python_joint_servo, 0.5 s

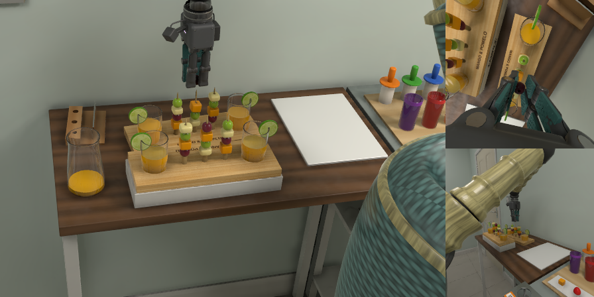R joints 130 19 52 91 -50 -72 -22, 773 -20 172, -1 0 -100, 96 -29 0, 17. Torso joints 539. Base. Camera -300 770 955, 62 -51 -59, -60 -80 7
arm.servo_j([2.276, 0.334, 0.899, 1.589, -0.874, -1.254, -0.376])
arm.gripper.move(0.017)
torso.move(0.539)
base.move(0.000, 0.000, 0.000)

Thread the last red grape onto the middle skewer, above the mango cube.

arm.servo_j([2.276, 0.339, 0.894, 1.602, -0.879, -1.243, -0.372])
arm.gripper.move(0.009)
